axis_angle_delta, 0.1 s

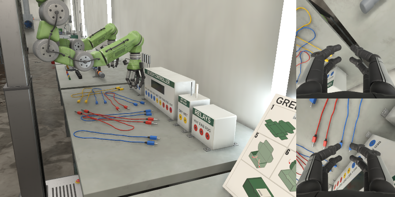R 480 -129 110, 0 0 -100, 86 52 0, 21, tips 18 -19 146, 18 18 146, -18 18 146, -18 -18 146. L 467 370 146, 0 0 -100, 67 74 0, 22, tips 18 19 147, 18 -19 147, -18 -19 147, -18 19 147. Base. Camera 48 -1462 454, 34 89 -29, 93 -36 0

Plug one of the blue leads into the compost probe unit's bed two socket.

right position: 0.5 0.4 -2.8; rotation: -0.07 0.11 0.99 0.5; gripper: 2.1; thumb: 0.0 0.0 0.0; index: 0.0 0.0 0.0; middle: 0.0 0.0 0.0; ring: 0.0 0.0 0.0
left position: 0.0 0.0 0.0; gripper: 2.2; thumb: 0.0 0.0 0.0; index: 0.0 0.0 0.0; middle: 0.0 0.0 0.0; ring: 0.0 0.0 0.0
